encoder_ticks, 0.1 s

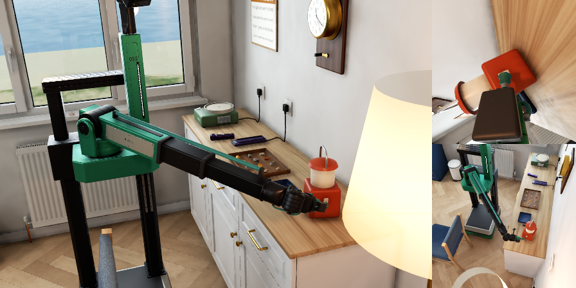R joints -44 78 166 208 67 -65 -2, 589 742 91, -33 84 -43, 16 -40 -90, 40. Torso joints 691. Camera 1834 -7 893, -90 25 -36, 29 96 -5
1549,2935,166,208,2815,1312,2029,40,691

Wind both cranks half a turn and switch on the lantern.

1539,2934,169,211,2816,1322,2031,40,691
